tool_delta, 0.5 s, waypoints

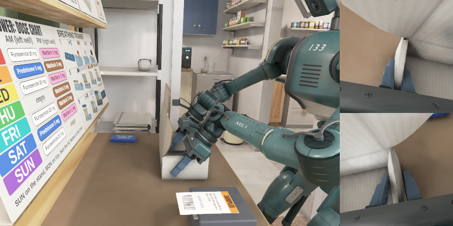R 16 346 907, -60 80 -6, -8 1 100, 29. L 26 351 702, -61 79 -5, -7 0 100, 9. Base. Camera 387, 1 24 97, 100 -3 0

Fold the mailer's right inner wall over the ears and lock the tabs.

R497503506499500499471 L494499509500500500491 B500500500
